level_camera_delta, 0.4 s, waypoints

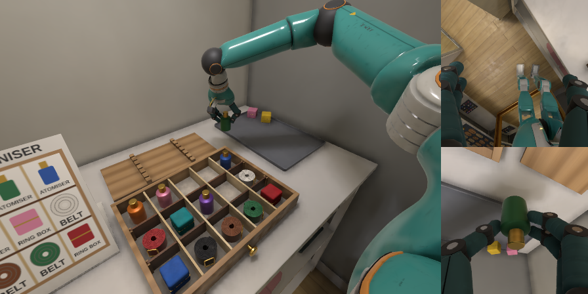R 12 346 665, 13 93 35, -91 -2 41, 33, tips 0 -25 145, 12 24 146, -12 25 146. L -170 261 -156, -1 100 0, 7 0 100, 126, tips 0 75 145, 12 -74 147, -12 -74 147. Base. Camera 1323, -1 58 81, 100 2 0

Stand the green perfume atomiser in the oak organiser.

R450500358499519500485t500511497i500493498m500492498 L500500500 B500500500
